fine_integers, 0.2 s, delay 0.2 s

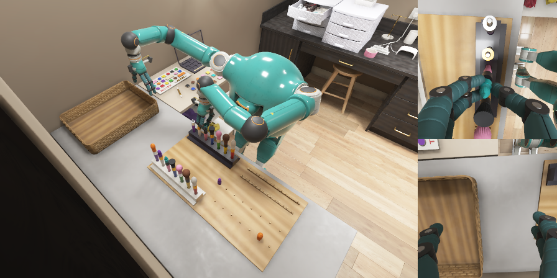R 416 -460 266, 0 0 -100, 0 100 0, 126, tips 0 -75 146, 12 74 147, -12 74 147. L 337 -107 156, 5 1 -100, -100 0 -5, 6, tips 0 12 144, 12 -12 146, -12 -11 146. Base. Camera 881 430 955, -47 -45 -76, -67 74 -2
41571,-45985,26570,-55,-31394,52,12610,0,-7489,14558,1151,7366,14673,-1152,7367,14672,33654,-10721,15590,-21906,21943,-431,646,0,1236,14401,1152,-1171,14639,-1152,-1071,14572,0,0,0

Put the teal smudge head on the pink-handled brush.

41562,-45960,26587,-56,-31394,52,12610,0,-7487,14560,1151,7360,14675,-1151,7360,14675,33652,-10683,14970,-21901,21941,-442,0,0,-941,13234,1151,717,13752,-1151,522,13761,5,3,0
